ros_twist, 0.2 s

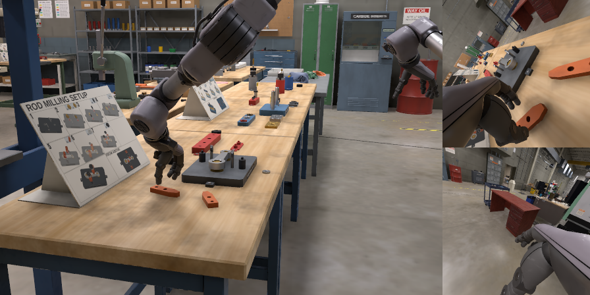R 419 -300 241, 34 -7 -94, -2 -100 7, 96, tips 15 -12 123, 26 105 124, 5 106 125, -16 106 122, -40 102 103. L 336 548 49, 20 18 -96, -67 74 0, 43, tips 15 -18 125, 23 -75 126, 5 -76 125, -11 -40 66, -27 -38 59. Base. Camera -838 726 440, 93 -27 -25, -28 -96 0

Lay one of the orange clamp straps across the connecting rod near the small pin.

right_twist: {linear: {x: 0.000, y: 0.000, z: 0.000}, angular: {x: 0.00, y: 0.00, z: 0.00}}
right_gripper: {position: 0.096}
right_thumb: {thumb_x: 0.000, thumb_y: 0.000, thumb_z: 0.000}
right_index: {index_x: 0.000, index_y: 0.000, index_z: 0.000}
right_middle: {middle_x: 0.000, middle_y: 0.000, middle_z: 0.000}
right_ring: {ring_x: 0.000, ring_y: 0.000, ring_z: 0.000}
right_little: {little_x: 0.000, little_y: 0.000, little_z: 0.000}
left_twist: {linear: {x: -0.007, y: 0.009, z: -0.011}, angular: {x: 0.00, y: -0.01, z: -0.03}}
left_gripper: {position: 0.043}
left_thumb: {thumb_x: 0.000, thumb_y: 0.000, thumb_z: 0.000}
left_index: {index_x: 0.000, index_y: 0.000, index_z: 0.000}
left_middle: {middle_x: 0.000, middle_y: 0.000, middle_z: 0.000}
left_ring: {ring_x: 0.000, ring_y: 0.000, ring_z: 0.000}
left_little: {little_x: 0.000, little_y: 0.000, little_z: 0.000}
cmd_vel: {linear: {x: 0.000, y: 0.000}, angular: {z: 0.00}}
